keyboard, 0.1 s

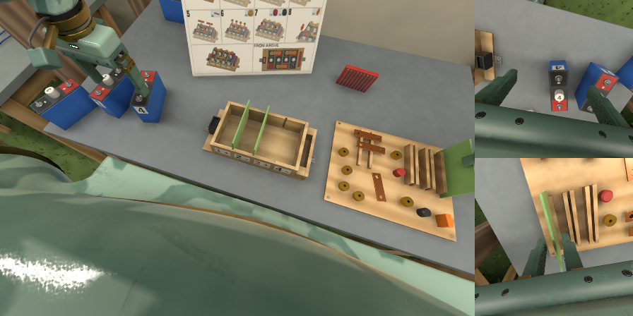R 556 404 156, 0 100 0, -95 0 32, 25. L -263 323 314, 0 100 0, -95 0 32, 110. Base. Head 19 68. Camera 496, 0 92 38, 100 0 0

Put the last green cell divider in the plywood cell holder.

R> a1 f6 s1
